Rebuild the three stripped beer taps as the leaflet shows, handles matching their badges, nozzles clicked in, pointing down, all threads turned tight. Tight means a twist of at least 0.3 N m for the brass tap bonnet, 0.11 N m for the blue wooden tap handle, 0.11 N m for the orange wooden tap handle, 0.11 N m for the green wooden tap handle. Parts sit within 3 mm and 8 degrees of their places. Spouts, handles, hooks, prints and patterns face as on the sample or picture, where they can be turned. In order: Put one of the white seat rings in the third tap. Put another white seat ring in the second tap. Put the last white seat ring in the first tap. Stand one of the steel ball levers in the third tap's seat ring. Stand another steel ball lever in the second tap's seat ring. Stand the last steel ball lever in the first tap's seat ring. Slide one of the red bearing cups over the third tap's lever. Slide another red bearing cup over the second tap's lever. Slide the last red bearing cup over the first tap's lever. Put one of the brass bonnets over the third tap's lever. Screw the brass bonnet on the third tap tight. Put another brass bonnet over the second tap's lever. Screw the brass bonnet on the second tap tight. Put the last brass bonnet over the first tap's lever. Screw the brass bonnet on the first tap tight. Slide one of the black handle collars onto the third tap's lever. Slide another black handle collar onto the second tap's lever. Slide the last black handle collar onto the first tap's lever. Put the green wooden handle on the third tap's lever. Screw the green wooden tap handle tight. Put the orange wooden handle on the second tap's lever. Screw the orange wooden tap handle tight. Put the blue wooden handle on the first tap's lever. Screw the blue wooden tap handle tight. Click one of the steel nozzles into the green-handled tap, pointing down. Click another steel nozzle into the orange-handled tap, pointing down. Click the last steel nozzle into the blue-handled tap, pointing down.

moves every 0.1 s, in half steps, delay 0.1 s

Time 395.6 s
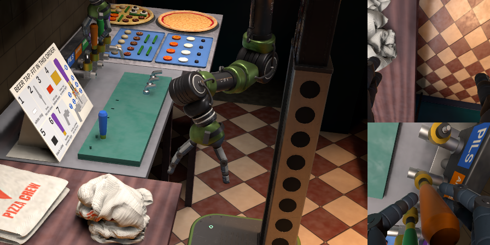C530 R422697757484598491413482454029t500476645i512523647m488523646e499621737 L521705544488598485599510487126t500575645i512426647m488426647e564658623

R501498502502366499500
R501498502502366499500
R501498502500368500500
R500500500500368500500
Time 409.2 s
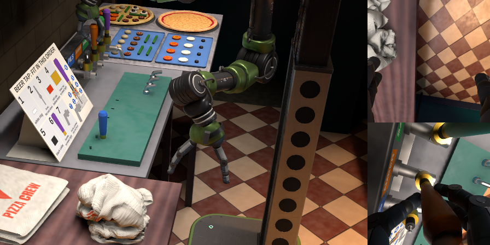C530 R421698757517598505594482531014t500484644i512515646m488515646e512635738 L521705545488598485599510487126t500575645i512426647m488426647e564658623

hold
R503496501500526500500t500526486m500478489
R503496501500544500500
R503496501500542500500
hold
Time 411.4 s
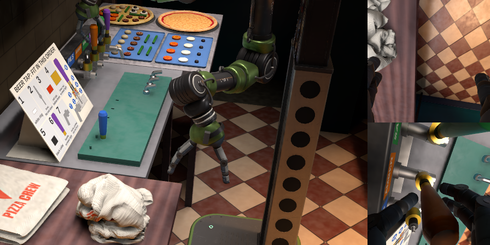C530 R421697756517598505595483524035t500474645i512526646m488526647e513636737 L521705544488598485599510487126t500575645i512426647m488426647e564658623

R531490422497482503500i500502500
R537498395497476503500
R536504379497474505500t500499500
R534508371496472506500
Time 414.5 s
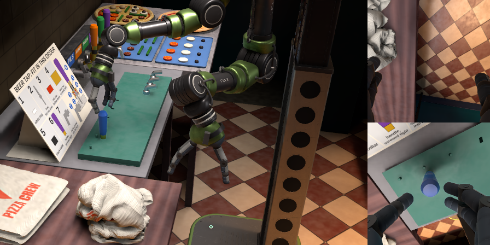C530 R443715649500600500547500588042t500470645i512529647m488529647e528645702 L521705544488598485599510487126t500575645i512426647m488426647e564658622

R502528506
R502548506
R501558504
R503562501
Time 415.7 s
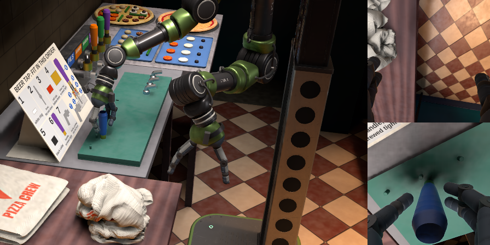C530 R443734650500600500547500588042t500470645i512529647m488529647e522640699 L521705544488598485599510487126t500575645i512426647m488426647e564658623

hold
Rt500504500i500495500m500496500
Rm500495500
Rt500505500i500495500m500495500
Rt500504500i500495500m500495500
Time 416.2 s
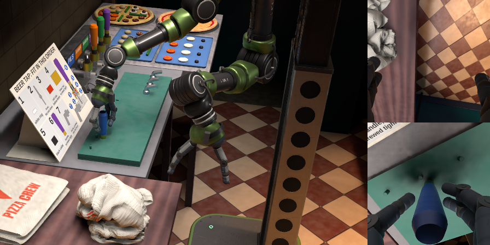C530 R443734650500600500547500588035t500473645i512525647m488525647e522640699 L521705544488598485599510487126t500575645i512426647m488426647e564658623

Rt500504500i500495500m500495500
Rt500504500i500495500m500495500
Rt500504500i500495500m500495500
Rt500504500i500495500m500495500
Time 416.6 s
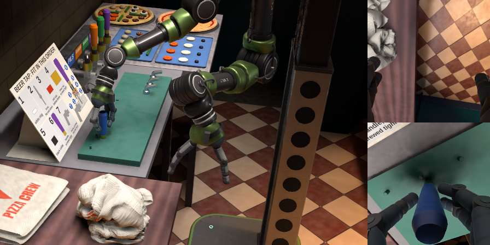C530 R443734650500600500547500588025t500478645i512519647m488520647e522640699 L521705544488598485599510487126t500575645i512426647m488426647e564658623

Rt500504500i500495500m500495500
Rt500504500i500495500m500495500
Rt500499500i500499500m500495500
Rt500503499i500497499m500497499
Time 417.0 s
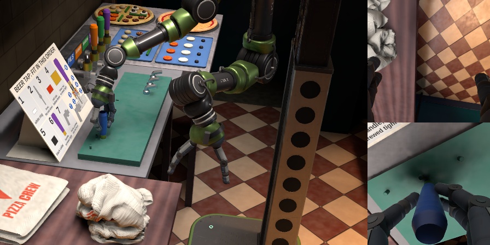C530 R443734650500600500547500588019t500480646i512516647m488516647e522640699 L521705544488598485599510487126t500575645i512426647m488426647e564658623

Rt500508497i500494497m500495497
Rt500514495i500491496m500492496
R503496501
R503484501i500491497m500491497
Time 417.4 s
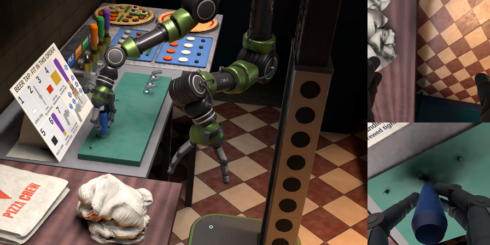C530 R443734650500600500547500588017t500482645i512515646m488516646e522640699 L521705544488598485599510487126t500575645i512426647m488426647e564658623

R501470504i500490497
R497448518500498500500
R493430536500496500500
R483418564500492500500
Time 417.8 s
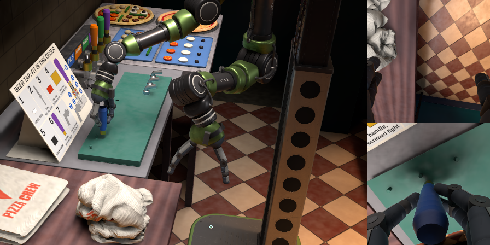C530 R442727652500600500546500589017t500482645i512515647m488516646e525643702 L521706544488598485599510487126t500575645i512426647m488426647e564658623

R476416588502488499500
R471422604502484499500
R469428611502484499500
R468434616502482499500
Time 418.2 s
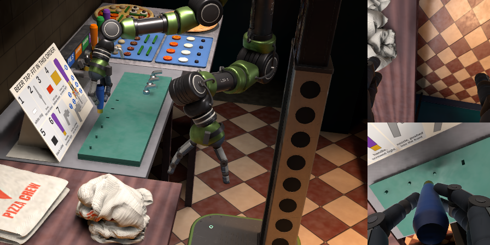C530 R438713668499600501539499592017t500482645i512515647m488516646e527645709 L521705544488598485599510487126t500575645i512426647m488426647e564658623

R467438618502482499500
R465440619502482499500
R468444620502482499500
R466446621502482499500
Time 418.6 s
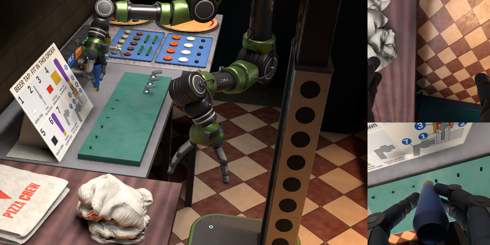C530 R431703688499600502529499596017t500482645i512515647m488516646e523644716 L521705544488598485599510487126t500575645i512426647m488426647e564658622

R466448623502482499500
R466452623502482499500
R465452623502482499500
R466456621502482499500
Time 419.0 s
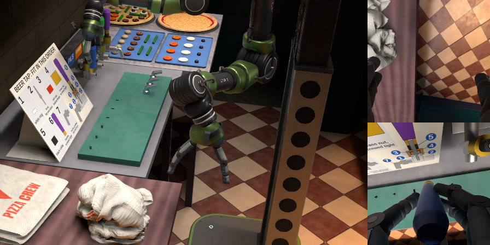C530 R425695709499600502518498598017t500482645i512515647m488516646e515639724 L521705544488598485599510487126t500575645i512426647m488426647e564658623

R467460618502484499500
R471468604502484499500
R476474588502486499500
R484484562
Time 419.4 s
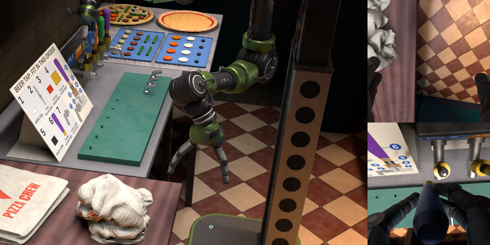C530 R419689728499600503508497600017t500482645i512515647m488516646e507632732 L521705545488598485599510487126t500575645i512426647m488426647e564658623

R492492540502494499500
R498498520
hold
hold
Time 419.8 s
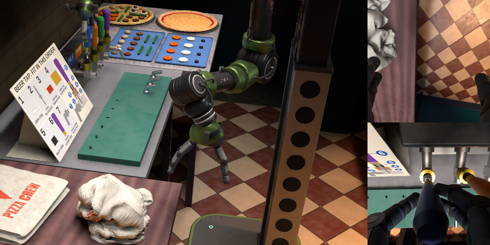C530 R418688733500600504506496600017t500482645i512515647m488516646e505629735 L521705544488598485599510487126t500575645i512426647m488426647e564658623

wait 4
R504498499
hold
hold
hold
R502506499499500503500
R502514499497500503500
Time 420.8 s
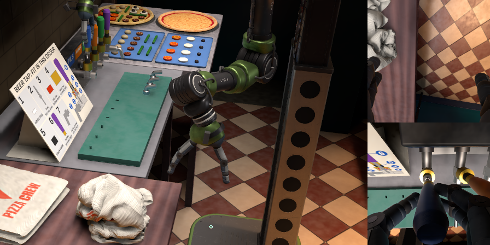C530 R418689733499600504506496600017t500482645i512515647m488516646e505629734 L521705544488598485599510487126t500575645i512426647m488426647e564658623

R502524499
R503526501
R503524501
R503520501
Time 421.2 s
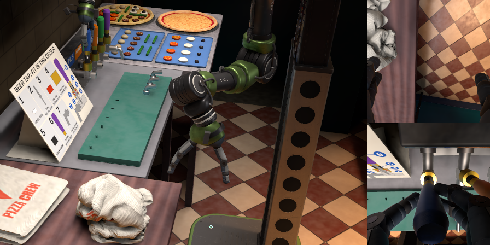C530 R418693733499600502506498600017t500482645i512515647m488516646e505629735 L521705544488598485599510487126t500575645i512426647m488426647e564658623

R503514501
R502508499
hold
hold
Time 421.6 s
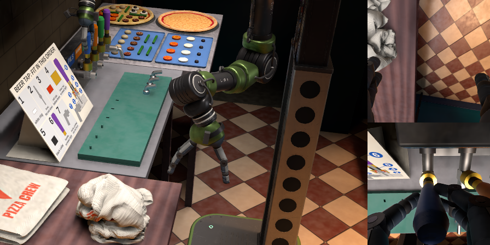C530 R418695733498600502506498600017t500482645i512515647m488516646e505628735 L521705544488598485599510487126t500575645i512426647m488426647e564658623

R504502501
hold
hold
R503502501500540500500
R503502501500580500500
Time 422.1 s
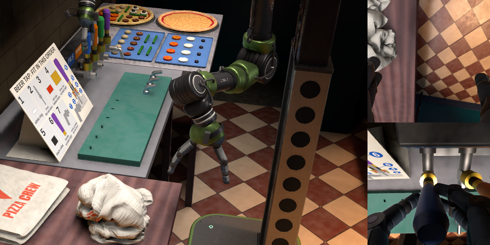C530 R418695733498600503510497599016t500482645i512515647m488516646e505629735 L521705544488598485599510487126t500575645i512426647m488426647e564658623

R503502501501612502500
R504502501501620502500
R504502499501620502500
R502502499499620503500
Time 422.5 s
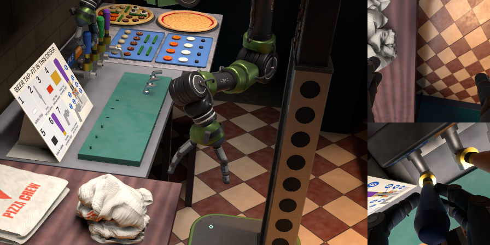C530 R418695733501600504570497572016t500482644i512515647m488516646e516639732 L521705544488598485599510487126t500575645i512426647m488426647e564658623

R502502499499620503500
R502502499499614503500
R502500499501582502500
R500500500501544502500
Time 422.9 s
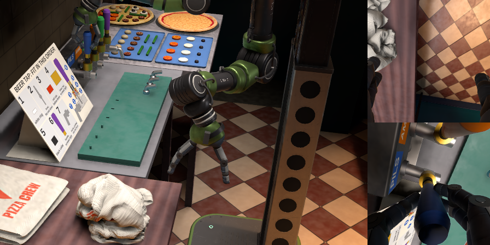C530 R418695733502600502599498515016t500482644i512515647m488516646e521643728 L521705544488598485599510487126t500575645i512426647m488426647e564658622

hold
hold
Ri500489496
Rt500508498i500492497m500493498
Rt500503499i500497499m500498499
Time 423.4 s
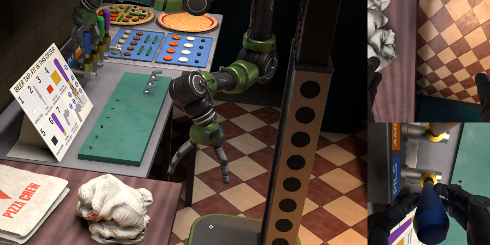C530 R418695733502600502600498508017t500481645i512515647m488516646e521643727 L521705544488598485599510487126t500575645i512426647m488426647e564658622

R504502501500498500500t500499500i500501500m500501500
Rt500498500i500502500m500502500
R503502501499490498500t500497500i500503500m500503500
R502500499502454493500t500497500i500504500m500504500
R499500498504414486500t500497500
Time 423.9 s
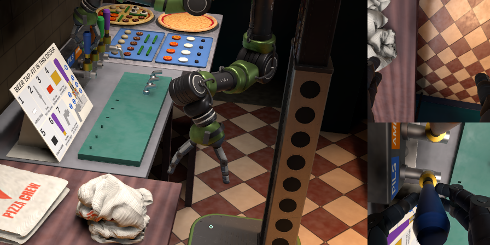C530 R418696733503600503599496516023t500478645i512518647m488519646e520642727 L521705544488598485599510487126t500575645i512426647m488426647e564658623

R499500496506384481500t500499500i500505500m500504500
R499502496508372480500t500499500
R501502497508370487500
R503500497506368492500i500501500
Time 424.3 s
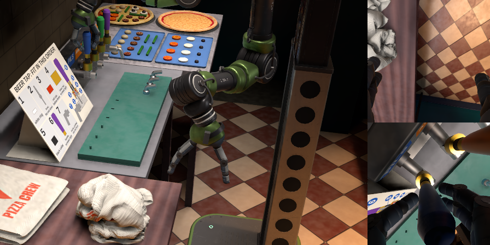C530 R418697733509599513563484576029t500477645i512523647m488522646e510634730 L521705544488598485599510487126t500575645i512426647m488426647e564658623

R506498498503368497500
R506496498502368499500
R506498500500370500500
R504498501499370498500
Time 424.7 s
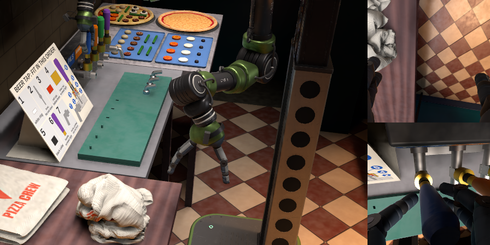C530 R418697733498598518491482598029t500477645i512523647m488523646e504628731 L521705544488598485599510487126t500575645i512426647m488426647e564658623

R505498503499370498500t500499501
R505498503499370498500
R507498502498370501500
R505496503498370501500
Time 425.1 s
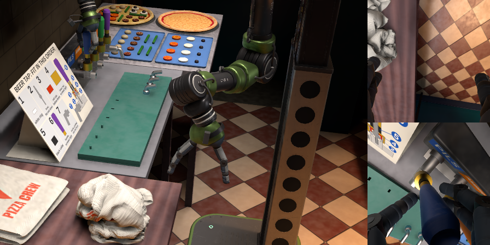C530 R418697733486598511425482563030t500476646i512523647m488523646e497621730 L521705544488598485599510487126t500575645i512426647m488426647e564658623

R505496503500370500500
R503496503500368500500
R505498503501368497500
R503498503501368497500
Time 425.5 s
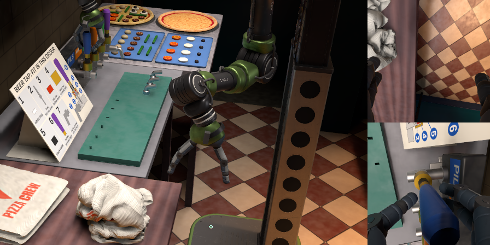C530 R418697733482598498402482492030t500476646i512523647m488523646e495618728 L521705544488598485599510487126t500575645i512426647m488426647e564658623

R503498503502370499500
R503498503500370500500
R503498503500370500500
R501498504500368500500
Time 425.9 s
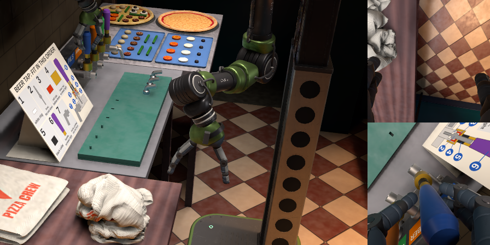C530 R418696734489598486436482425030t500476646i512523647m488523646e499622725 L521705544488598485599510487126t500575645i512426647m488426647e564658623

R501500502500368500500
R500498500500370500500
R500498500501370502500
R500498500501370502500
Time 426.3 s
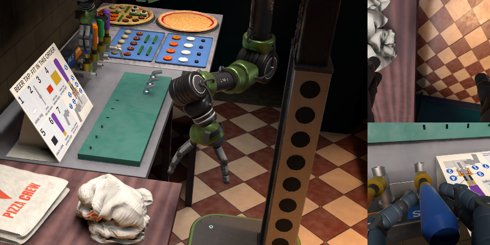C530 R418696734502598482507482402030t500476646i512523647m488523646e504629725 L521705544488598485599510487126t500575645i512426647m488426647e564658623

R500500500501370502500
R500498500501376502500
R500498500501412502500
hold
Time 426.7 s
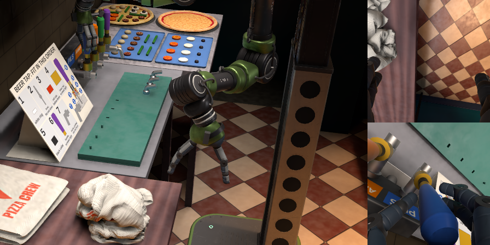C530 R418696733513598488570482431030t500476646i512523647m488523646e509634725 L521705544488598485599510487126t500575645i512426647m488426647e564658623

hold
R503500501500498500500
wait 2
Rt500505500i500495500m500496500
R503498501500502500500t500506500
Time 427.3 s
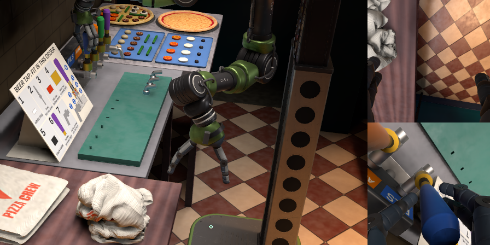C530 R417697734514598489574482436030t500476646i512523647m488523646e510634725 L521705544488598485599510487126t500575645i512426647m488426647e564658623

R503498501500504500500t500506500i500495500m500496501
Rt500506500i500494500m500496501
R504498501500504500500t500506500i500494500m500495500
R504498501500510500500t500501500i500499500m500494500
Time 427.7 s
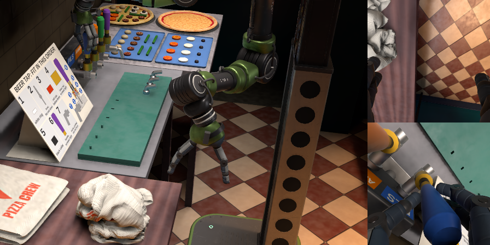C530 R417697734513598489573482434019t500482646i512518647m488518647e510634725 L521705544488598485599510487126t500575645i512426647m488426647e564658623

R504498501500546500500t500504499i500497499m500497499
R505500503500588500500t500510496i500492497m500493498
R505500503500622500500t500516493i500488496m500490496
R507498502500634500500
